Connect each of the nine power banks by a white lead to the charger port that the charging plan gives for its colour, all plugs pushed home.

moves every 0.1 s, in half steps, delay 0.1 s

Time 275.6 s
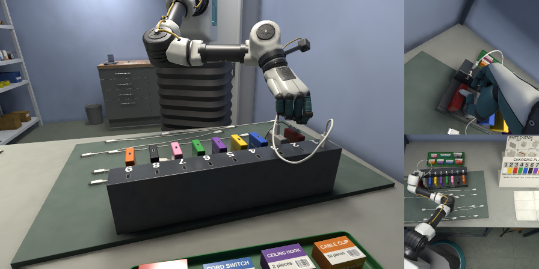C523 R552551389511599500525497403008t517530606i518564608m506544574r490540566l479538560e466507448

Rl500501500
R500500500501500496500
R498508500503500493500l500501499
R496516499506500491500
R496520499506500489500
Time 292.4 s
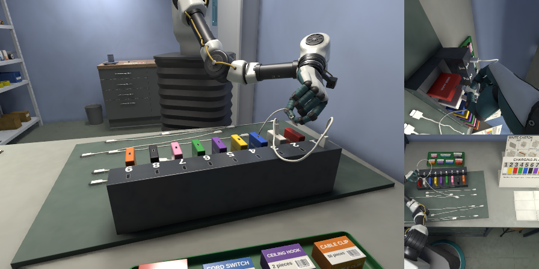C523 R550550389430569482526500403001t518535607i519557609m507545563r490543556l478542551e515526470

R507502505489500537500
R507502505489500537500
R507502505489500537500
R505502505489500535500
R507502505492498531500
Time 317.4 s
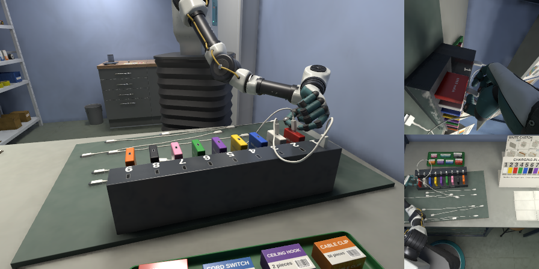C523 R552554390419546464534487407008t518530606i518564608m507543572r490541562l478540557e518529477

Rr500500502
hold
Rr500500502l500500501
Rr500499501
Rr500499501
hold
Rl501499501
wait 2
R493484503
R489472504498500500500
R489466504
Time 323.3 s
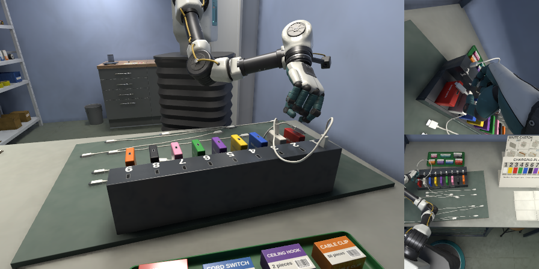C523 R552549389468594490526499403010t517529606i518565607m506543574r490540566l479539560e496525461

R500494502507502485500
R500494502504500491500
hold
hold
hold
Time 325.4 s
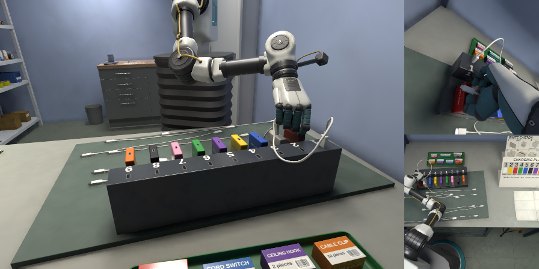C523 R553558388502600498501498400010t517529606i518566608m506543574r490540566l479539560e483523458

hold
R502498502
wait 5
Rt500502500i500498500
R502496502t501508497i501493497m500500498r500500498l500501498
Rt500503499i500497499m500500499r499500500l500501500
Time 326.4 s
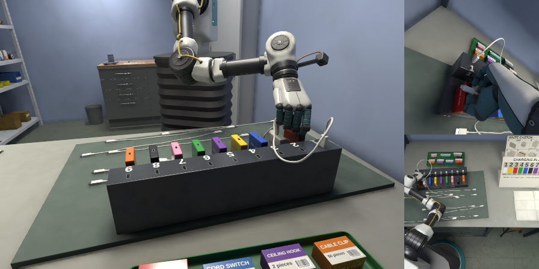C523 R553558388502600498501498400007t518531606i518564607m506543574r490540565l479539559e484523458

Rt501508497i502492497m500500497r500500498l500500498
Rt500499501i500499501m500500501r500500501l500500501
Rt499496502i499502502r500500501
Rt499495502i498504502m500500503
Ri499504501m500500501
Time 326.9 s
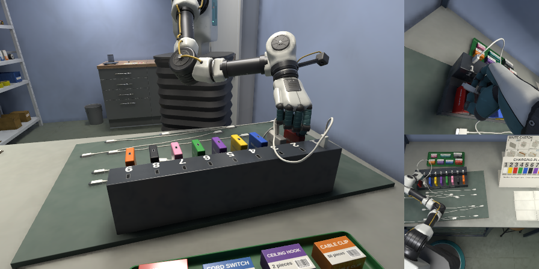C523 R553558388502600498501498400006t517531606i518562608m506543574r490540566l479539559e484523458

Rt500499500i500501500
Rt500505500i500495500
hold
hold
Rt500501500i500495500
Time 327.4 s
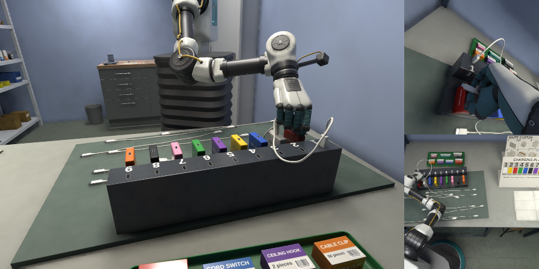C523 R553558388502600498501498400002t517534607i518560608m506543574r490540566l479540559e484523458

Rt501500498i501497498
Rt501503497i501494497m500500497r500500497l500500498
Rt501508496i502492495
Rm500500497r500500497l501500497
Rm500500497r500500497
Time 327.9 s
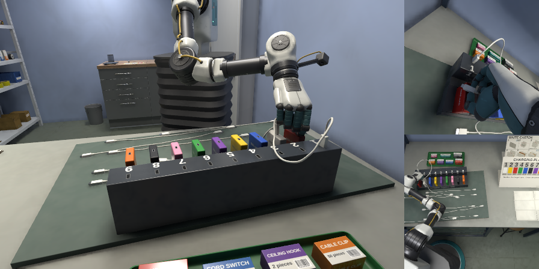C523 R553558388502600498501498400001t518534606i519557607m506543572r490540563l479540557e484523458

Ri501493497m500500497l501501498
Rm500500497r500500497l501500498
Rm500500497r500500497l500500498
hold
Ri501492496m500500497r500501497l500500498
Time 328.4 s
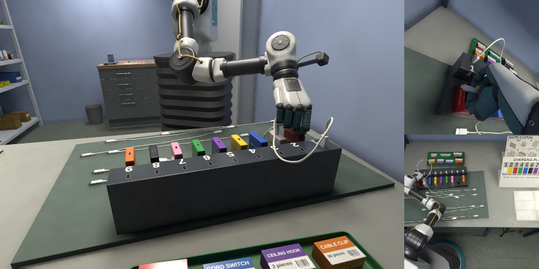C523 R553558388502600498501498400000t517535606i519557608m507543567r490540559l479540554e484523458

R502494502
R502490502m500500497l500501498
R500486502
R500482502t501507497m500501498r500501499
R500482502
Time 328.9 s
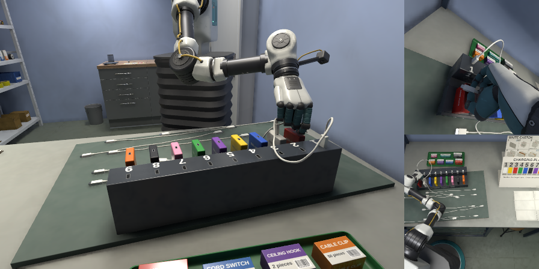C523 R553556388503600498501498400000t517535606i518557608m507544564r490541557l478541552e484523457

Rr500501499l500501499
hold
hold
Rt501509495i502490494r499501500
Rt502517490i504484489m500500501r499501501l501500501
Rt503522486i505479484
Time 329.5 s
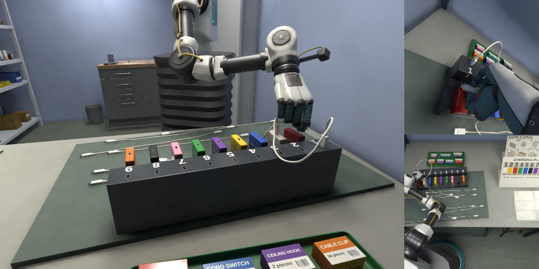C523 R553555388502600498501498400000t517535605i518557608m507544563r490542556l478542551e484522457

Rr500501500
Rt503522487i505478484m500501499l500500499
Rt504521488
Rr500500499
R497496504499498504500
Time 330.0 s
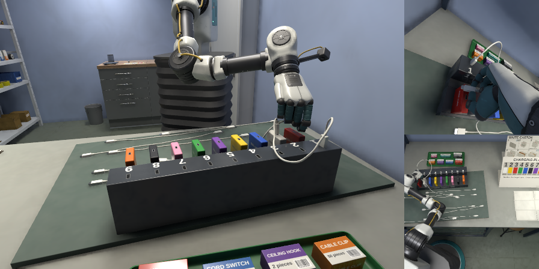C523 R553555388502600498501498400000t516537604i519556608m506545563r490543556l478542551e484522457

R497494504496498509500
R497492504493496517500
R499490506492494523500
R497490506489494528500
R497490507488492532500
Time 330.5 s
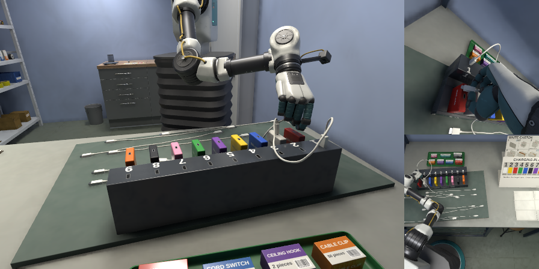C523 R552554388490599494505494400000t516537604i519556608m506545563r490543556l478542551e490525460

R495490507486492534500
R495488507486492534500
R495490507486492534500
R495490505487492534500
R495490505487492534500
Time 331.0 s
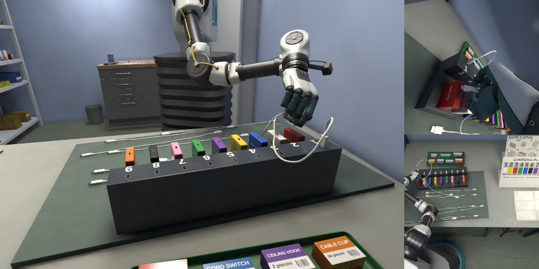C523 R550552389462591481515486402000t516537604i519556608m506545563r490543556l478542551e500529467

R495490507488492532500
R495492507486492532500
R495494505486494534500
R501496506487496534500
R505498505489500535500i505478482
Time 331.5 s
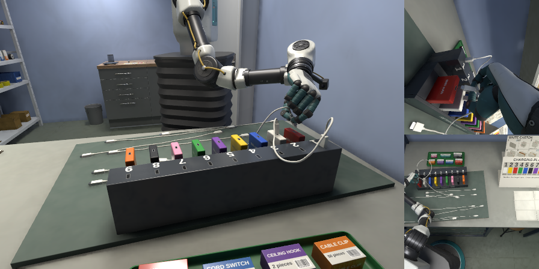C523 R548550389439573469526481405000t516537604i519556608m506545563r490543556l478542551e506531472

R507500505489502535500
R509502506489502537500
R507500505492500533500
R507500505493500529500
R503498505494500523500
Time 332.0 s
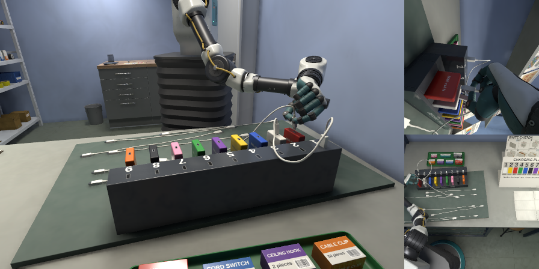C523 R550550390421549465531483406000t516537604i519556608m506545563r490543556l478542551e516529476

R503498505495500517500
R500498502496500511500
Rt504520489
hold
hold
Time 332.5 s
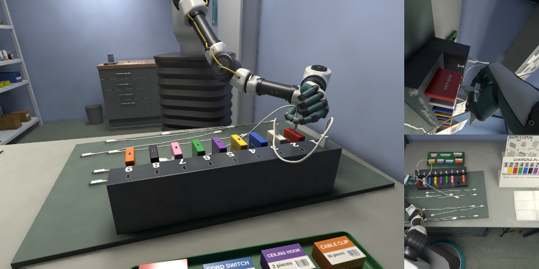C523 R550550390415539463533483407000t516537604i519556608m506545563r490543556l478542551e518529476

hold
hold
R497496504
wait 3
R498496502503502494500
R498496502504502489500
R498494502505502487500
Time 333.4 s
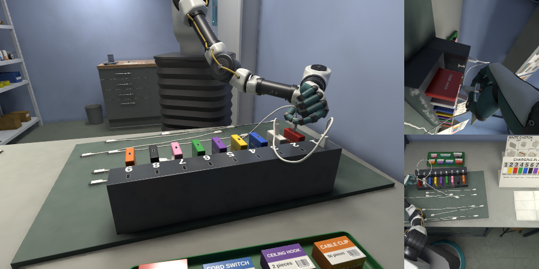C523 R550550390417542465531483406000t516537604i519556608m506545563r490543556l478542551e518529476

R498496502507500487500
R500496502504500491500
hold
hold
Rt505520490
hold
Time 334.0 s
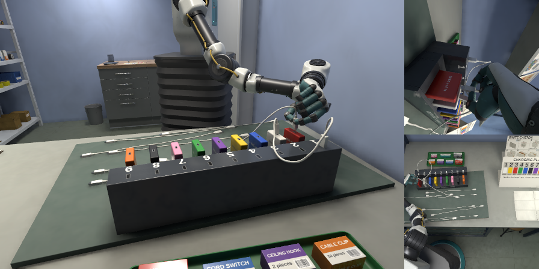C523 R550551390420549466530484406000t516537604i519556608m506545563r490543556l478542551e517529475

hold
R497496504
R497498504
R498500502
R498500502
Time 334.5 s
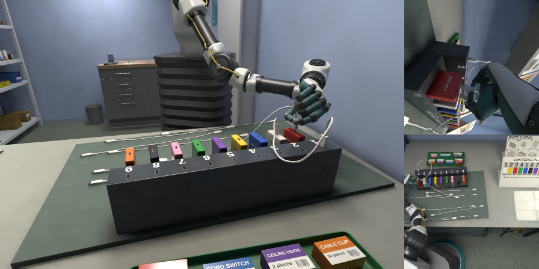C523 R550551390420549466530484406000t517537605i519556608m506545563r490543556l478542551e517529476

hold
R497500504
hold
hold
hold
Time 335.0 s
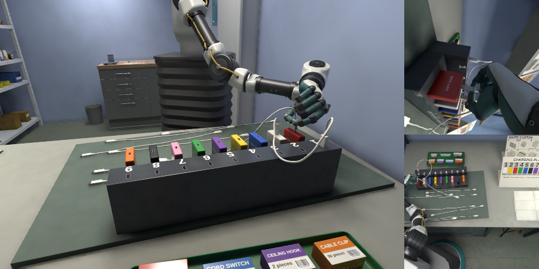C523 R550551390420549466530484406000t517537605i519556608m506545563r490543556l478542551e517529476

R500500502
R499500504498500500500
R499502504496500499500
R499502504494500499500
Ri505478481
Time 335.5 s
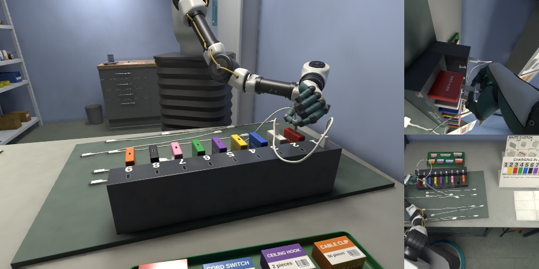C523 R550552390420548465530482406000t517537605i519556608m506545563r490543556l478542551e517529476

hold
hold
hold
R497502504498500500500
R497506504
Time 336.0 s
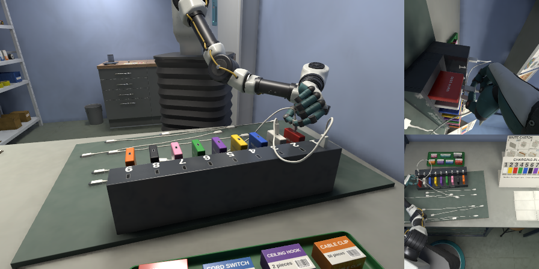C523 R550552390420548464530480407000t516537605i519556608m506545563r490543556l478542551e516529476

R499508504496500499500
R499508504496500499500
R499508504496500499500
R499508504
R501510504
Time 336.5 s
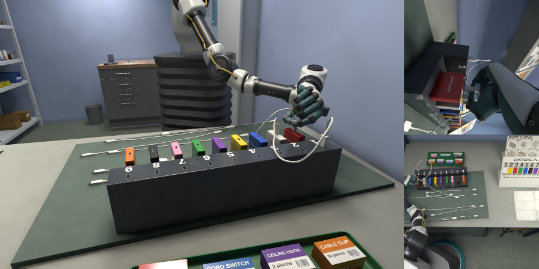C523 R549552390420548463529476407000t516537604i519556608m506545563r490543556l478542551e516530476

hold
hold
hold
R499510504
R499512504500500502500
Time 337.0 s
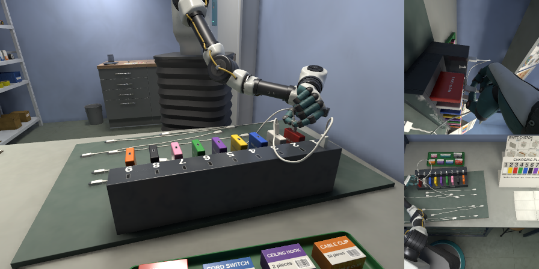C523 R550553390421548463529476407000t516537604i519556608m506545563r490543556l478542551e516530476

R499512504498500502500
R501512504498498500500
R501514504
Rt507520490
R501516504
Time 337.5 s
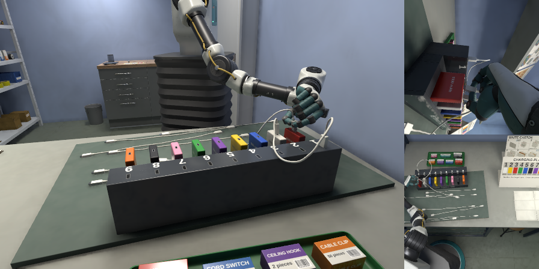C523 R549553390421548461529474408000t515537604i519556608m506545563r490543556l478542551e516530477

R501516504502500502500
Rt505521487i505478484
R501514504502500502500
hold
R501514504
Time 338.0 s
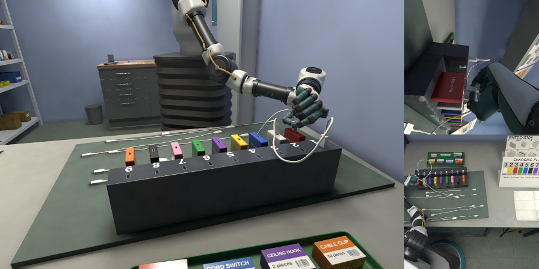C523 R549553390421548461529474408000t514538603i518557608m507545563r490543556l478542551e516530477

hold
hold
hold
R503514505505500507500
R505516505506500513500t507519489
R507516505507500518500
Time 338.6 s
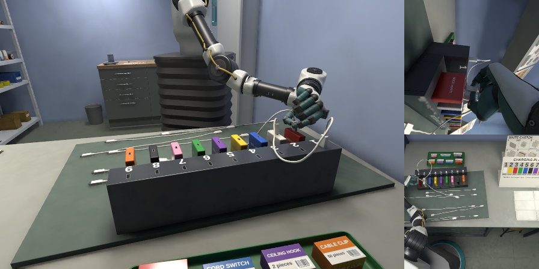C523 R550553390420545462530475408000t513539603i518557608m507545563r490543556l478542551e517529477

R505516505507500516500
R503518505506500511500
hold
hold
hold
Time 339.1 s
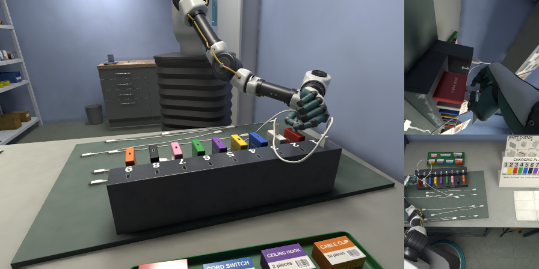C523 R550554390416541463531480407000t513539603i518557608m507545563r490543556l478542551e520528477

R499514506
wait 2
R501500504
R499502506
R499502506
R499500506t505515492i504482488
Rt501505498i501493497
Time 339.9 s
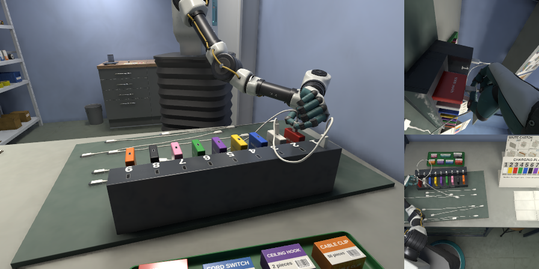C523 R551554390416541463531480407000t514538603i518557609m507545563r490543556l478542551e519528477

Rt500499500i500501500
Rt500496502i500502500
Rt501495501i500504499
Rt502491502i499507498m500499505r500498503l500498504
Rt503492501m500498507r500498506l500499503
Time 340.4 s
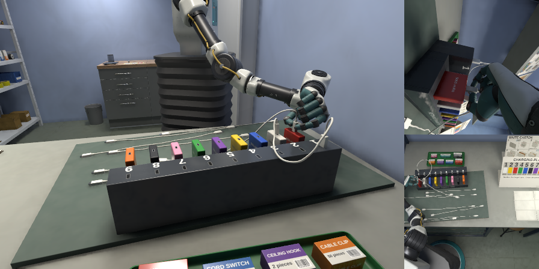C523 R551554390416540463531481407006t514532605i518562608m507545563r490543556l478541551e519528477

Rt503497501i500503499m500499508r500499504l501498506
Rm500500506r500500503
Ri500499500m500500505r500500502l500500503
Ri500499500l500500502
Rr500500502l500500502
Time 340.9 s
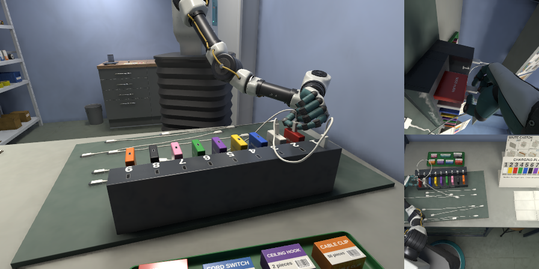C523 R551554390416540463531481407010t517529606i518565608m507544573r490541562l478540557e519528477

Rr500500502
Rr500500502
R501490504t500499500i500501500r500500502l501500501
R509478508
R518462512t500499501r500499501
R526450515498500498500r500499501
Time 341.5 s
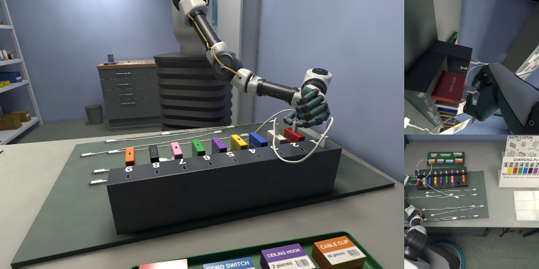C523 R552551391416540463531481407011t517529606i518566608m507544574r490541565l479539560e521528477

R525446529499500494500
R521448553500504488500
R506462576504506480500
R485476593507508473500
R458498592510510469500
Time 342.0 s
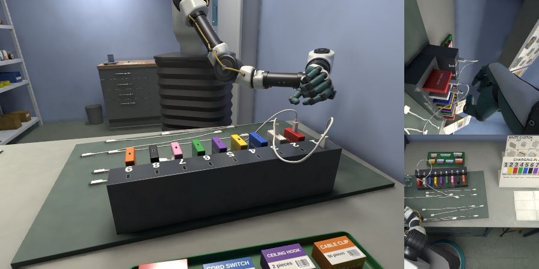C523 R556541405421552467526479406011t517529607i518566608m507544574r490540566l479539560e519532483

R433520577511510465500
R416536558511508461500
R405546539507506461500
R409544530507504465500
R417536531508502469500
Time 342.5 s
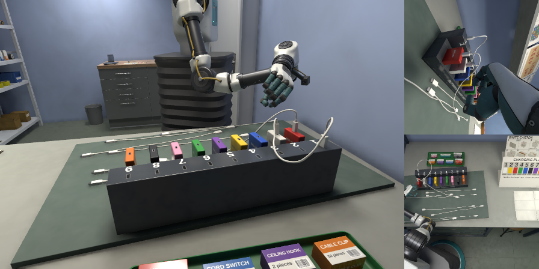C523 R537551419441577475514480403011t517529607i518566608m507544574r490540566l479539560e492541486

R437522533507500475500
R454512530508498481500
R474506522506500489500
R490502510503500496500
hold
